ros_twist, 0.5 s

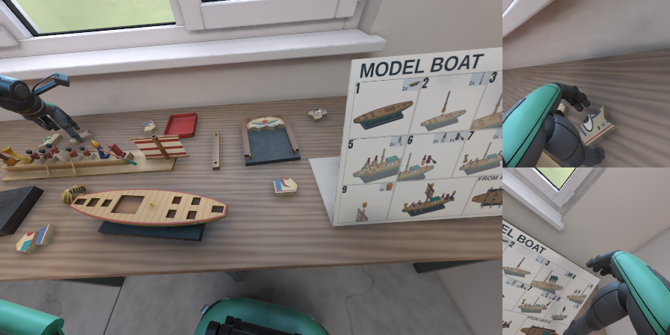R 418 -341 348, 33 -11 -94, 94 1 33, 96, tips 15 -12 123, 21 106 124, 4 106 125, -13 107 122, -28 104 102. L 561 713 31, 1 0 -100, -56 -83 0, 68, tips 15 -6 124, 24 -88 125, 7 -88 125, -10 -41 65, -22 -39 60. Base. Camera 226 17 364, 61 16 -77, 18 -98 -6

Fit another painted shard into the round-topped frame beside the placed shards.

right_twist: {linear: {x: 0.000, y: 0.000, z: 0.000}, angular: {x: 0.00, y: 0.00, z: 0.00}}
right_gripper: {position: 0.096}
right_thumb: {thumb_x: 0.000, thumb_y: 0.000, thumb_z: 0.000}
right_index: {index_x: 0.000, index_y: 0.000, index_z: 0.000}
right_middle: {middle_x: 0.000, middle_y: 0.000, middle_z: 0.000}
right_ring: {ring_x: 0.000, ring_y: 0.000, ring_z: 0.000}
right_little: {little_x: 0.000, little_y: 0.000, little_z: 0.000}
left_twist: {linear: {x: 0.000, y: 0.000, z: -0.021}, angular: {x: 0.00, y: 0.00, z: 0.00}}
left_gripper: {position: 0.066}
left_thumb: {thumb_x: 0.000, thumb_y: -0.007, thumb_z: 0.000}
left_index: {index_x: 0.000, index_y: 0.006, index_z: 0.000}
left_middle: {middle_x: 0.000, middle_y: 0.007, middle_z: 0.000}
left_ring: {ring_x: 0.000, ring_y: 0.000, ring_z: 0.000}
left_little: {little_x: 0.000, little_y: 0.000, little_z: 0.000}
cmd_vel: {linear: {x: 0.000, y: 0.000}, angular: {z: 0.000}}
